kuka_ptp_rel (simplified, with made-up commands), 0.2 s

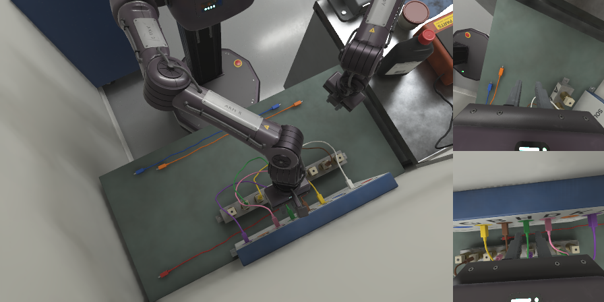R joints 104 7 -115 53 -63 7 -40, 721 -78 211, 42 -1 -91, -1 -100 0, 26. L joints 113 39 -119 99 -76 14 73, 500 218 166, 0 5 -100, 96 28 1, 26. Torso joints 736. Base. Camera 685 -252 1143, -19 9 -98, 44 90 0

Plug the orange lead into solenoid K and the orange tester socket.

R: PTP_REL {A1 2.41, A2 5.58, A3 2.47, A4 10.70, A5 -4.09, A6 -4.14, A7 8.19}
L: PTP_REL {A1 2.05, A2 -3.96, A3 -4.25, A4 3.91, A5 3.23, A6 0.17, A7 3.23}
